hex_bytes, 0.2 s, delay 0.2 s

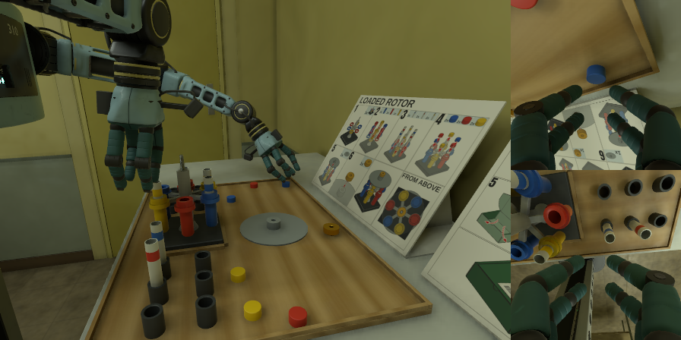R -182 129 418, -14 99 0, 10 1 -99, 23, tips 19 -20 131, 19 20 131, -19 19 131, -19 -19 131. L 92 246 810, 58 77 -27, 42 0 91, 29, tips 19 22 131, 19 -23 131, -19 -22 131, -19 22 131. Base. Camera 301, -1 28 96, 100 3 0

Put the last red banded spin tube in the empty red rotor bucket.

81B9028C47DD7FB73FC9F800800800800800800800800800800800800800800800800800800BDC800800800800800800800800800800800800800800800
